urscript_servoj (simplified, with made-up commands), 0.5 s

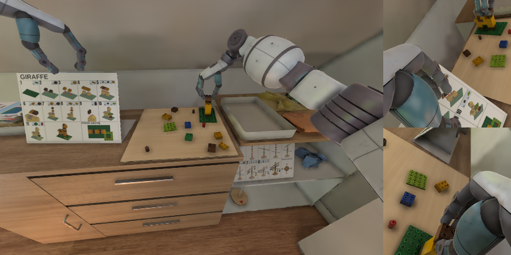R joints 126 13 -70 53 109 -86 -57, 891 60 990, 0 0 -100, -14 99 0, 25, tips 22 34 153, 30 80 154, 6 80 154. L joints 111 78 -33 103 98 -96 1, 618 499 1165, -2 0 -100, -91 42 1, 46, tips 22 -25 153, 29 -91 154, 5 -91 154. Torso joints 284. Base. Camera 262 17 1248, 79 16 -59, 20 -98 0
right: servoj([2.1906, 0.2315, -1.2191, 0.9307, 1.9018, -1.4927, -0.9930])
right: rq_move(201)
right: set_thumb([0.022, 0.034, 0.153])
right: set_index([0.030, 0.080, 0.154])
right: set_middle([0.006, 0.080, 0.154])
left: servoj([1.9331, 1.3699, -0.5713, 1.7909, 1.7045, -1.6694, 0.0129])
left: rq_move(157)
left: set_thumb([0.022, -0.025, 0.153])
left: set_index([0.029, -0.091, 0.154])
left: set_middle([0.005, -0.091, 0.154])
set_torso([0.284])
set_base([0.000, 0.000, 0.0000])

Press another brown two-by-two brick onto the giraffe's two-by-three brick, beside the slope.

right: servoj([2.1872, 0.2070, -1.2391, 0.8665, 1.9242, -1.5244, -1.0764])
right: rq_move(232)
right: set_thumb([0.025, 0.063, 0.143])
right: set_index([0.029, 0.061, 0.147])
right: set_middle([0.007, 0.069, 0.150])
left: servoj([1.9316, 1.3694, -0.5724, 1.7906, 1.7036, -1.6684, 0.0123])
set_base([0.000, 0.000, 0.0003])
